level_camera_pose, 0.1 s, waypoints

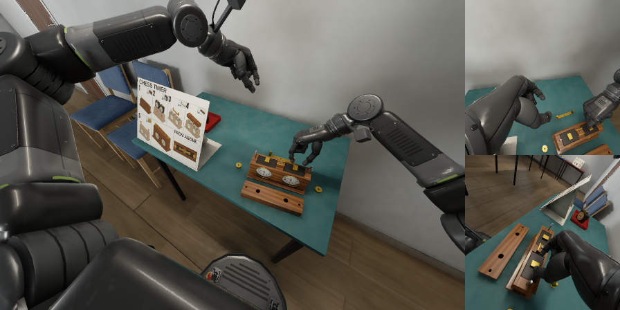R 217 425 331, -10 97 -20, -93 -2 36, 14, tips 15 26 125, 15 67 126, 7 44 65, -10 42 58, -22 41 53. L 58 216 456, 50 84 -21, -39 0 -92, 16, tips 15 -25 124, 15 -69 126, 7 -43 74, -10 -40 66, -22 -39 59. Base. Camera 1346, -2 76 65, 100 3 0
R554606333490597480407498536014t500500500i500500500m500500500r500500500l500500500 L515554364550584479461500408016t500500500i500500500m500500500r500500500l500500500 B500500500

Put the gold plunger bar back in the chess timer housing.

R555606335482596480415495552016t500498500i500502500m500500505r500498505l501499505 L518563364550584478461499408015r500500499l501500500 B499499499
